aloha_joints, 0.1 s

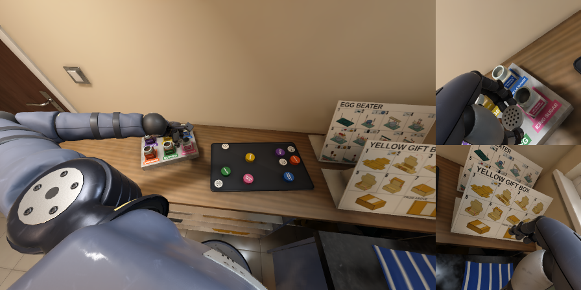R joints 59 105 -33 132 -86 73 -146, 378 -380 370, 0 0 -100, 100 0 0, 96, tips 15 -12 123, 21 106 124, 4 106 125, -13 107 122, -28 104 102. L joints 95 99 -118 134 35 -65 83, 380 434 133, 0 0 -100, -84 -54 0, 30, tips 16 -24 124, 24 -69 126, 6 -68 125, -10 -42 57, -22 -42 51. Torso joints 838. Base. Head 34 50. Camera 114 43 634, 53 35 -77, 55 -83 0
[1.663, 1.736, -2.052, 2.334, 0.617, -1.138, 1.449, 0.31, 0.016, -0.024, 0.124, 0.024, -0.069, 0.126, 0.006, -0.068, 0.125, -0.010, -0.042, 0.057, -0.022, -0.042, 0.051, 1.022, 1.830, -0.568, 2.298, -1.505, 1.278, -2.542, 1.00, 0.015, -0.012, 0.123, 0.021, 0.106, 0.124, 0.004, 0.106, 0.125, -0.013, 0.107, 0.122, -0.028, 0.104, 0.102, 0.838, 0.000, 0.000, 0.000, 0.585, 0.879]

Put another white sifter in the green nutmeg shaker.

[1.679, 1.879, -2.024, 2.276, 0.682, -1.050, 1.263, 0.16, 0.017, -0.038, 0.121, 0.023, -0.063, 0.124, 0.006, -0.062, 0.123, -0.010, -0.041, 0.057, -0.021, -0.041, 0.052, 1.019, 1.823, -0.563, 2.295, -1.509, 1.284, -2.541, 1.00, 0.015, -0.012, 0.123, 0.021, 0.106, 0.124, 0.004, 0.106, 0.125, -0.013, 0.107, 0.122, -0.028, 0.104, 0.102, 0.837, 0.000, 0.000, 0.000, 0.584, 0.879]
